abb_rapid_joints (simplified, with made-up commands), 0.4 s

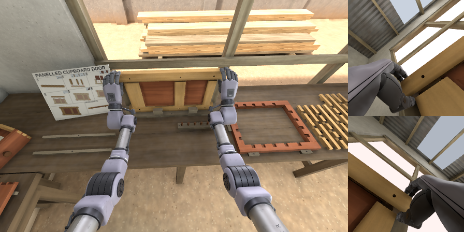R joints 48 1 35 0 44 0, 810 -280 300, 100 -1 1, -1 0 100, 43, tips 16 20 124, 23 78 125, 5 79 126, -13 69 122, -33 70 109. L joints 48 -2 35 1 44 -3, 814 244 298, 100 0 1, 1 -1 -100, 43, tips 15 -19 124, 23 -77 126, 5 -78 126, -13 -69 122, -33 -69 109. Torso joints 428. Base. Head -3 54. Camera 233 -4 752, 59 -3 -81, -5 -100 0
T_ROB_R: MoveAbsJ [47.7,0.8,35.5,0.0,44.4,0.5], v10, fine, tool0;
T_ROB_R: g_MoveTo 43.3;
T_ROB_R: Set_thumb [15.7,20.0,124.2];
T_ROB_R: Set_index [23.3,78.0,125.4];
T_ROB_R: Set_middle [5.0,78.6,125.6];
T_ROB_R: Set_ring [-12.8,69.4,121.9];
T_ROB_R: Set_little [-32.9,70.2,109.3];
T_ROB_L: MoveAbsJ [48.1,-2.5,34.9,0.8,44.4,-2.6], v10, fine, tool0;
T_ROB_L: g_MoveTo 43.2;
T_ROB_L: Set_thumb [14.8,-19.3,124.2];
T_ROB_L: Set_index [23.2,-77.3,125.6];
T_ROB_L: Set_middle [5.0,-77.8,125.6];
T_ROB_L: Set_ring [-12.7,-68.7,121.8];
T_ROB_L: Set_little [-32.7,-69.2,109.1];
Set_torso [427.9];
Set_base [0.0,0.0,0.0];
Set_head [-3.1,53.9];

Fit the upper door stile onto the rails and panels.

T_ROB_R: MoveAbsJ [48.8,0.8,31.6,0.2,47.1,0.5], v40, fine, tool0;
T_ROB_R: g_MoveTo 28.6;
T_ROB_R: Set_thumb [23.0,68.1,102.2];
T_ROB_R: Set_index [20.2,46.4,116.3];
T_ROB_R: Set_middle [5.0,59.1,119.6];
T_ROB_R: Set_ring [-13.0,69.4,121.9];
T_ROB_R: Set_little [-32.9,70.9,109.3];
T_ROB_L: MoveAbsJ [49.2,-2.4,31.1,0.7,47.1,-2.5], v40, fine, tool0;
T_ROB_L: g_MoveTo 28.3;
T_ROB_L: Set_thumb [20.8,-67.9,102.2];
T_ROB_L: Set_index [20.2,-45.7,116.4];
T_ROB_L: Set_middle [5.0,-57.8,119.6];
T_ROB_L: Set_ring [-13.0,-68.6,121.8];
T_ROB_L: Set_little [-32.3,-69.2,109.1];
Set_head [-3.2,53.9];
